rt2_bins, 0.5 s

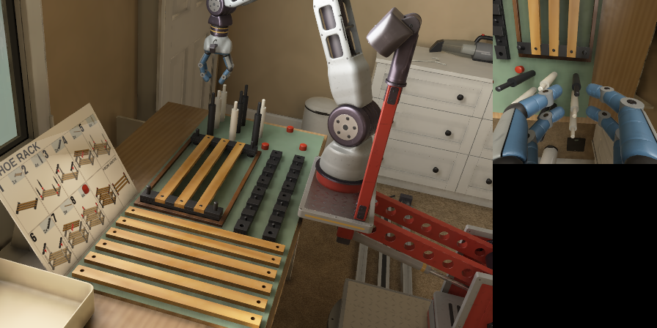R 799 -196 243, 0 1 -100, 100 10 0, 33, tips 18 -25 146, 18 24 146, -18 24 146, -18 -24 147. Base. Camera 327 1425 855, 17 -86 -49, -96 -25 11

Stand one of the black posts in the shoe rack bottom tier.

0 133 105 98 128 128 112 188 128 128 128 128 128 128 128 128 128 128 128 128 128 128 128
